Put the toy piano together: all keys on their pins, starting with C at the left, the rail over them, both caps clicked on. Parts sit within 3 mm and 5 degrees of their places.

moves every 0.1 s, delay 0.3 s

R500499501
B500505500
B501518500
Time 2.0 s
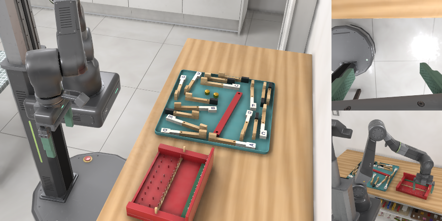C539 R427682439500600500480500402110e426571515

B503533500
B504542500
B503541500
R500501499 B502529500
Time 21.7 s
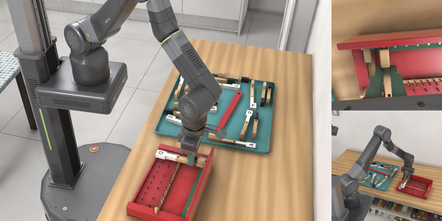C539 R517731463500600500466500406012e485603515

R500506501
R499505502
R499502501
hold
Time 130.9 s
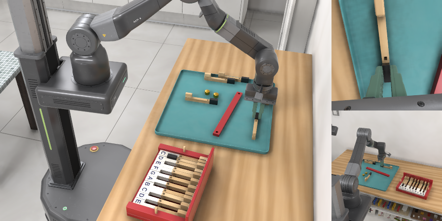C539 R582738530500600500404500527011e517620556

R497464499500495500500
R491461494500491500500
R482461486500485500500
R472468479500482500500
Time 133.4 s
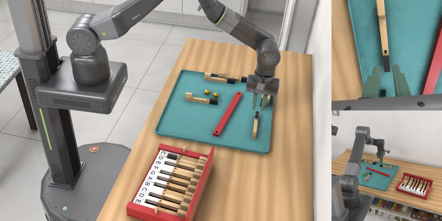C539 R583732532500600500403500525020e515616558

R499506500
R499501500
hold
hold
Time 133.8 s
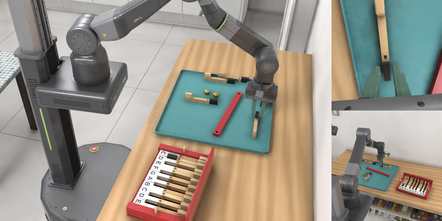C539 R583738532500600500403500525020e517620557

R499499500500500500480
hold
hold
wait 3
R499494500
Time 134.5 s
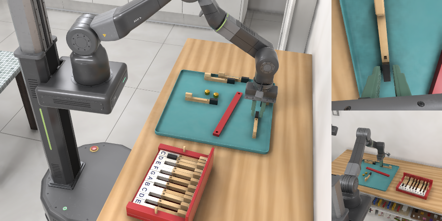C539 R583738532500600500403500525012e517620557

R499483500
R498471500500498499500
R498463499500495499500
R492460494500490500500
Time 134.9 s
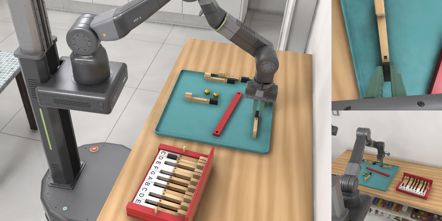C539 R583735532500600500403500525011e516618557

R481461486500485501500
R470468478500482501500
R463479471500480500500
R460489468500480500500
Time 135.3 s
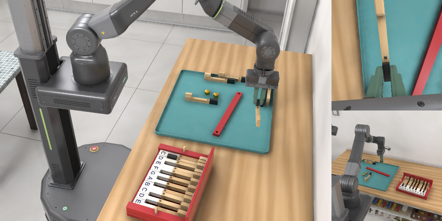C539 R579719529500600500401500510011e508606556

R458496467500481501500
R458499467500480501500
R458499467500480500500
R458499467500480500500
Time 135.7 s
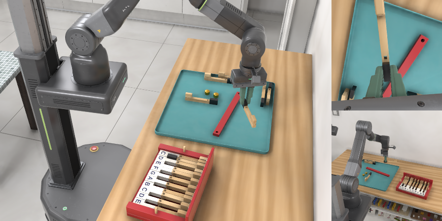C539 R562713515500600500402500480011e498597549

R458499467500480500500
R457500468499480500500
R458500468499480500500
R458501467500481501500
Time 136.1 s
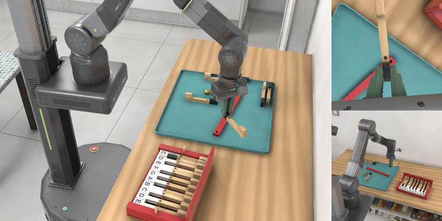C539 R543713500500600501413501451011e489591541

R458503467500481501500
R458504468499480500500
R458503468499480500500
R459503469500481500500
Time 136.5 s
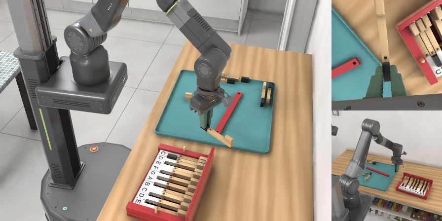C539 R525714485500600501431501428011e481589533

R461503471500482500500
R467502475499484501500
R476500482499488501500
R486499490499493500500
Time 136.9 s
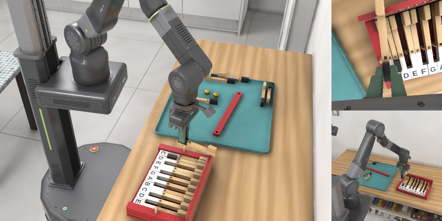C539 R507716471500600501455501411011e473588524

R494499497
hold
R500499501500500500500
hold
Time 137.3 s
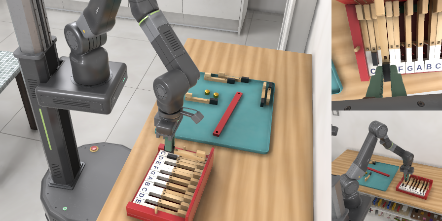C539 R500716466500600500466500406011e470588520

hold
hold
hold
hold
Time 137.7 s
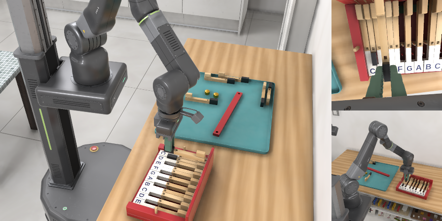C539 R500716466500600500466500406011e470589520

R499499502
R500499503
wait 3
R499507501
R499515501
R500517501
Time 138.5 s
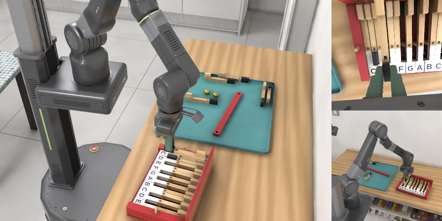C539 R500716466500600500466500406011e470588521

R500514501
R499512502
R499509501
R499508501
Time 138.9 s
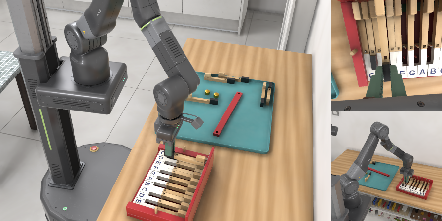C539 R500723466500600500466500406011e473592517

R499509501
R500509501
R500509501
R499508501
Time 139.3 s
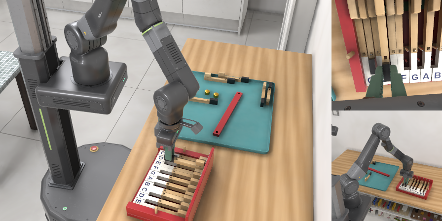C539 R500728466500600500466500406011e475595516

R499507501
R499506501
R499505501
R499503501
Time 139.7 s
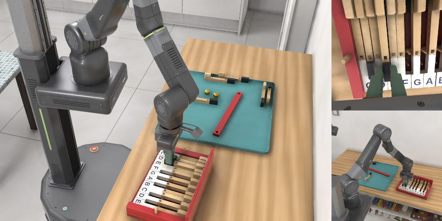C539 R500732466500600500466500406011e477597514

hold
hold
hold
R500499501500500500510
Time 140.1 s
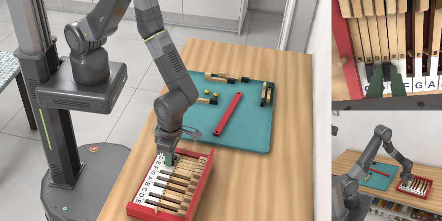C539 R500733466500600500466500406011e477598513

R500499501500500500506
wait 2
R499493501
R499483501
R501473506
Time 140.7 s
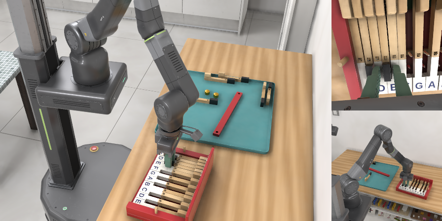C539 R500733466500600500466500406017e478598513

R506465514500499500500
R512467526
R517478538500499500500
R521488545
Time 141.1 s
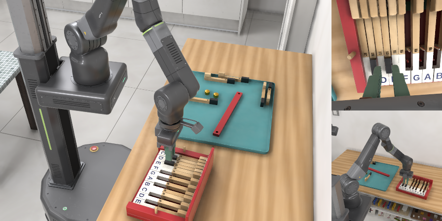C539 R501723469500600500466500406017e474591519

R522494547500499500500
R522498548500498500500
R523500548
R523503547501499499500
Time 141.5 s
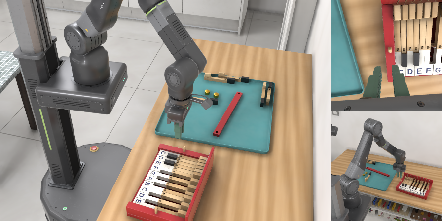C539 R510716487500600500468500405017e475585533

R522506547501499499500
R522509547500499500500
R521512546500498500500
R521514546
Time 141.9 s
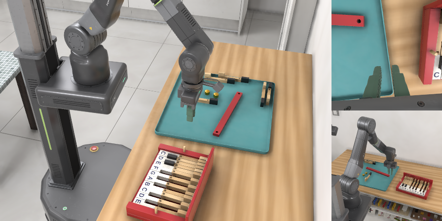C539 R521718508500600500470500405017e480584544

R521515545
R521514545501499499500
R521514545501498500500
R521512544
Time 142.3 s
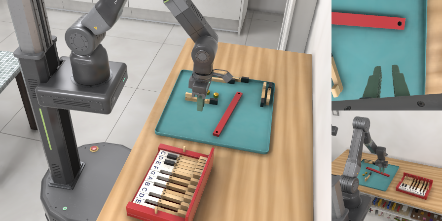C539 R531724528500600500471500404017e488587555

R520509542500499499500
R516505536500499499500
R512502527
R507500516
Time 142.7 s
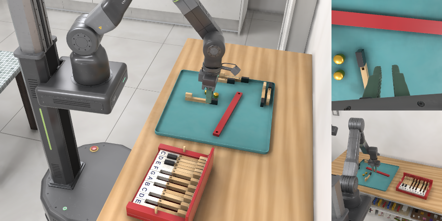C539 R541730550500600500474500404017e495592566

hold
hold
hold
R500499500
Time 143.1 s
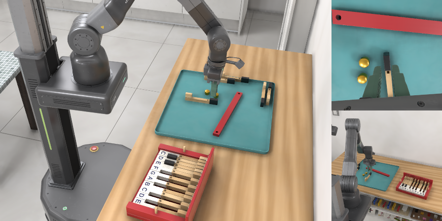C539 R544730555500600500474500404017e497593571

hold
hold
hold
hold
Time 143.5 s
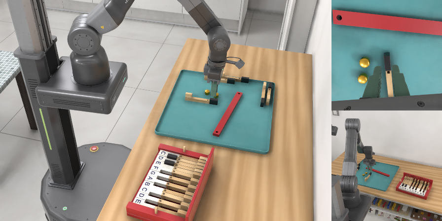C539 R544730555500600500474500403017e497593571

hold
R499500498
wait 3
R499509500500499500503
R499519500
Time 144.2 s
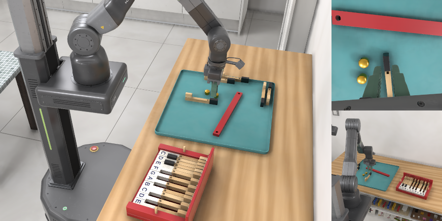C539 R544730555500600500474500403017e497593571

R499519500
R499514500
hold
R499501500
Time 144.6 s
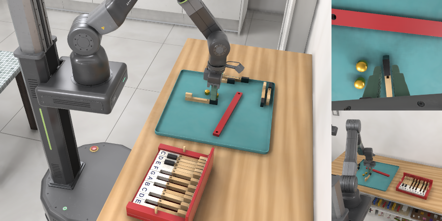C539 R544737555500600500475500403020e501597571

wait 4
R499500499500500500480
hold
hold
hold
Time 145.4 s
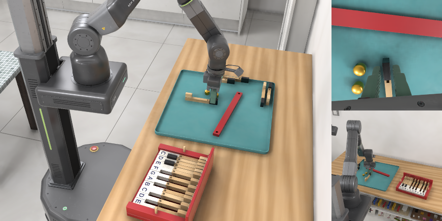C539 R544739555500600500475500403020e502599571

R499499500
hold
R499493500
R499482500
R499473500500502500500
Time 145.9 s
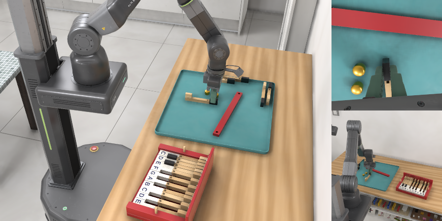C539 R544739555500600500475500403011e502599571

R499469500500506500500
R498469497500512500500
R496469492500520500500
R491472484500526500500
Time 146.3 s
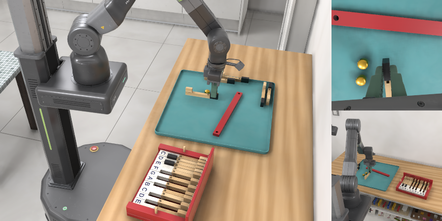C539 R544728555500600500471500404011e496592571

R487476474500530500500
R484482467500533500500
R482488463500534500500
R481494462500534500500
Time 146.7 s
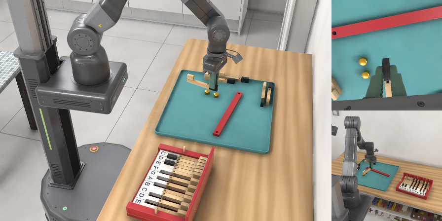C539 R541716548500600500438500422011e486585567

R480498462500533500500
R481499462500533500500
R481499462500534500500
R481499462499534500500
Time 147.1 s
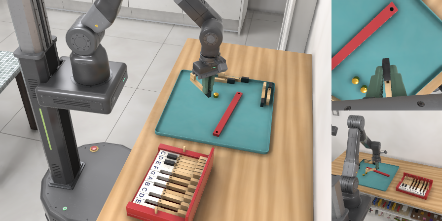C539 R533713531500600501407500464011e481582558

R481499462499533500500
R480499462500533500500
R480500462500534501500
R481500462499534501500
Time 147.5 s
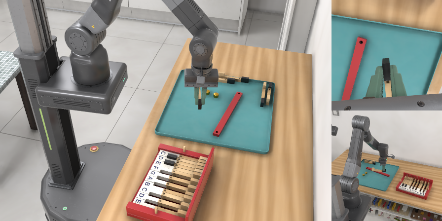C539 R525713514501600500401501515011e478582549

R482500462499533500500
R481500463500533500500
R481501463500533500500
R481502462499534500500
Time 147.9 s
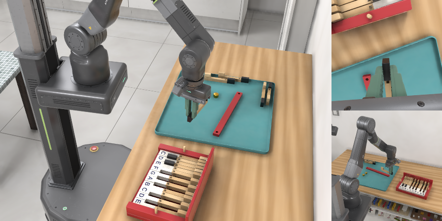C539 R516713497500600500422500562011e476583539

R481503462499534500500
R481503463499533500500
R481503463499533500500
R481502464500533500500
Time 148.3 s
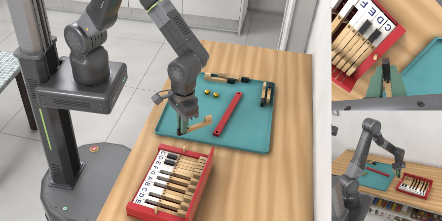C539 R507715478500600500469500595011e473586529

R482502465500531500500
R485501470499527500500
R488500477499521500500
R492498486500514500500
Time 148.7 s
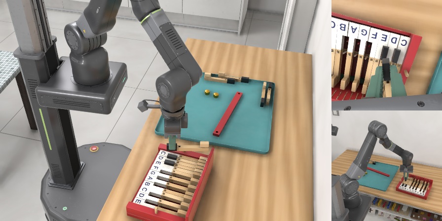C539 R500716463500600500513500599011e470589519

R496499495500506500500
hold
hold
hold
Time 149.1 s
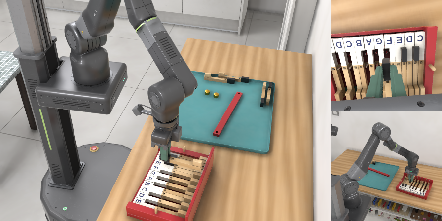C539 R496716456500600500535500594011e469591515

hold
hold
hold
R500499502
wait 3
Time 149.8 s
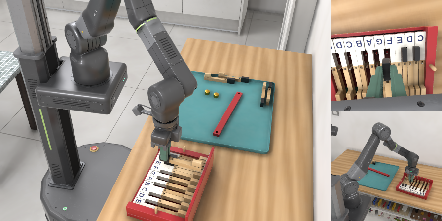C539 R497716456500600500534500594011e469591515

R499507501
R499515501500499500500
R500517501
R500514501
R499512501
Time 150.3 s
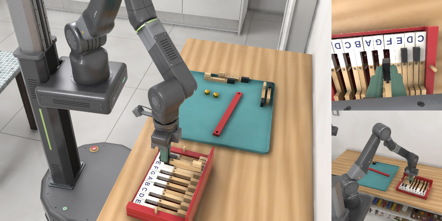C539 R497720456500600500534500594011e470593513

R499510501
R499509501
R499508501
R499508501
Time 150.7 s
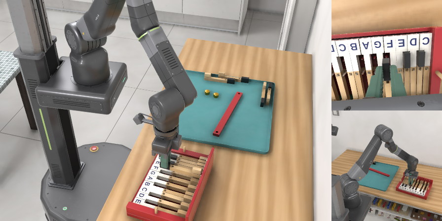C539 R497726456500600500533500594011e472596511

R500509501
R500508501
R499507501
R499506501
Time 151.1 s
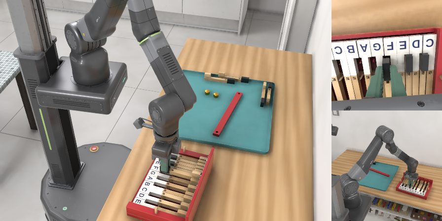C539 R497730456500600500533500594011e474599509

R499505501
R500503501
hold
hold
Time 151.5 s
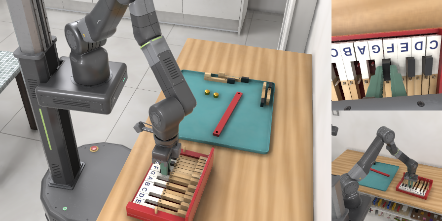C539 R497733456500600500533500594011e475600508

hold
R499499501500500500510
R499499501500500500506
hold
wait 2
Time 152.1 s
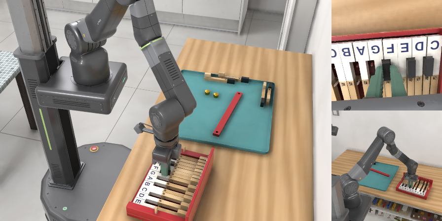C539 R497734456500600500533500594011e475601508

hold
R499493501
R499482501
R501473503499497500500
